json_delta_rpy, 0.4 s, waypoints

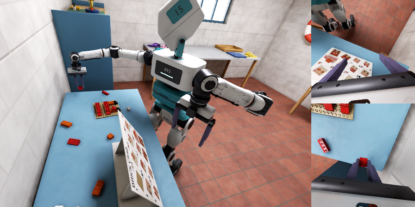R 424 -659 842, 1 -1 -100, 92 -39 1, 30. L 420 339 1070, 0 0 -100, 0 100 0, 128. Base. Camera 884 490 1533, -66 -48 -58, -66 74 12

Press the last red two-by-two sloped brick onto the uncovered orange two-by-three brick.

{"right": {"position": {"x": -37.4, "y": 92.3, "z": 14.4}, "rotation": {"roll": 0.4, "pitch": 0.6, "yaw": 30.9}, "grip": 0.00}, "left": {"position": {"x": -0.1, "y": 0.0, "z": 0.0}}, "base": {"forward": -0.3, "left": -0.1, "turn_left": 0.0}}
